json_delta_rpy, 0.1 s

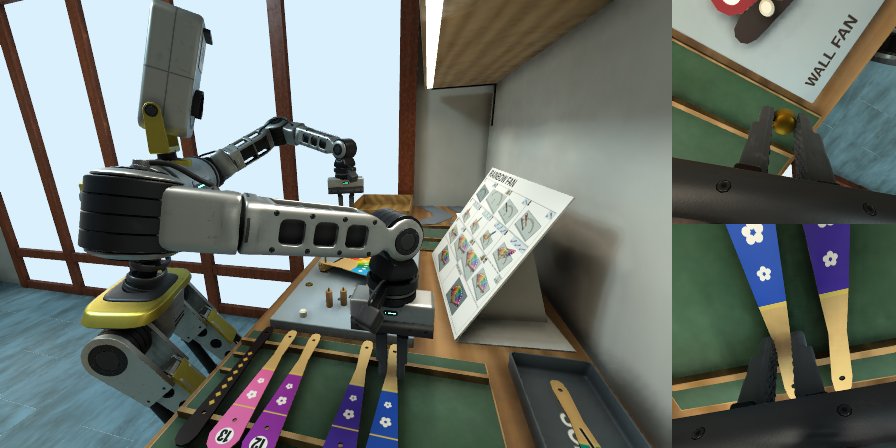R 485 -397 851, 0 0 -100, -94 33 0, 15. L 482 198 938, 0 0 -100, -100 6 0, 20. Base. Camera 389 -778 1186, 6 96 -27, 100 -7 -4

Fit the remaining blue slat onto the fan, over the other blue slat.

{"right": {"grip": 0.00}, "left": {"grip": 0.00}}
